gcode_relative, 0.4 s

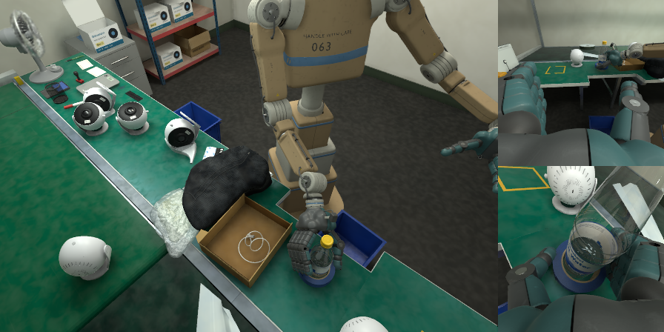R 724 -244 63, 85 -18 -50, -6 -96 26, 102, tips 0 -64 181, 43 64 184, 14 64 184, -14 64 184, -43 64 184. L 589 356 217, 50 -87 -7, -87 -50 1, 156, tips 0 97 180, 43 -93 183, 14 -93 183, -14 -93 183, -43 -93 183. Camera 1030 -519 966, -65 13 -75, 23 97 -4

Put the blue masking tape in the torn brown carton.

T1 G91 G1 X-0.3 Y1.8 Z57.4 A0.0 B0.0 C0.0 S87.6
T2 G91 G1 X-0.2 Y0.4 Z0.0
